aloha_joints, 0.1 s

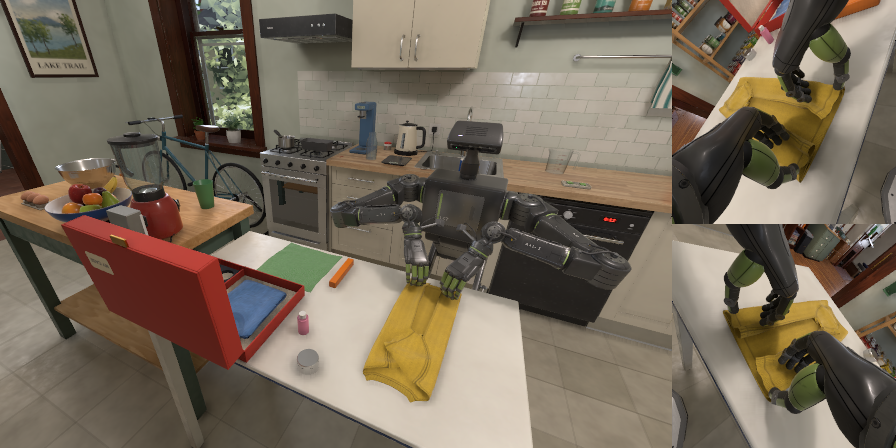R joints 71 40 -69 133 55 -83 53, 385 -52 836, 1 1 -100, 82 57 1, 38, tips 15 20 124, 21 73 125, 4 73 125, -12 74 121, -28 76 109. L joints 79 44 -78 134 56 -78 58, 386 65 836, 1 -1 -100, -85 53 -1, 38, tips 15 -20 124, 21 -73 125, 4 -73 125, -13 -74 122, -28 -76 109. Torso joints 270. Base. Camera 1257 132 1469, -77 -45 -45, -51 86 1
[1.381, 0.762, -1.358, 2.337, 0.979, -1.359, 1.012, 0.40, 0.015, -0.020, 0.124, 0.021, -0.073, 0.125, 0.004, -0.073, 0.125, -0.013, -0.074, 0.122, -0.028, -0.076, 0.109, 1.239, 0.690, -1.206, 2.319, 0.953, -1.456, 0.920, 0.39, 0.015, 0.020, 0.124, 0.021, 0.073, 0.125, 0.004, 0.073, 0.125, -0.012, 0.074, 0.121, -0.028, 0.076, 0.109, 0.270, 0.000, 0.000, 0.000]

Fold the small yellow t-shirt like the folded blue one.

[1.364, 0.766, -1.368, 2.338, 0.956, -1.349, 1.011, 0.40, 0.015, -0.021, 0.124, 0.021, -0.073, 0.125, 0.004, -0.073, 0.125, -0.012, -0.073, 0.122, -0.028, -0.076, 0.109, 1.222, 0.694, -1.216, 2.317, 0.930, -1.442, 0.917, 0.39, 0.015, 0.020, 0.124, 0.021, 0.073, 0.125, 0.004, 0.073, 0.125, -0.012, 0.073, 0.121, -0.027, 0.076, 0.109, 0.270, 0.000, 0.000, 0.000]
